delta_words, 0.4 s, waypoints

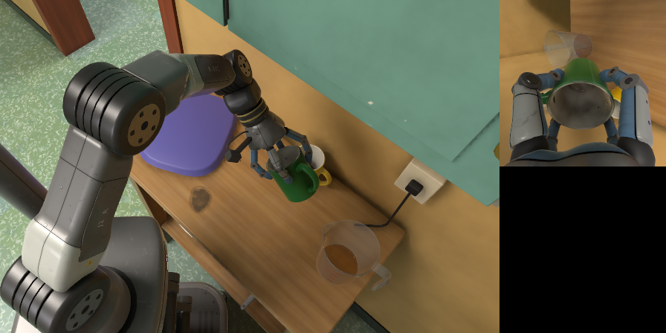R 90 683 388, 51 76 -40, 3 45 89, 70, tips 0 -41 123, 39 0 123, 0 42 123, -46 0 123. Camera 918, 2 87 49, 100 -2 0

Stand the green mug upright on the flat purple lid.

R left 105 down 27 away 101 tipaway 12 tipleft 16 close 15t500535487i451503472m502450473r550503477
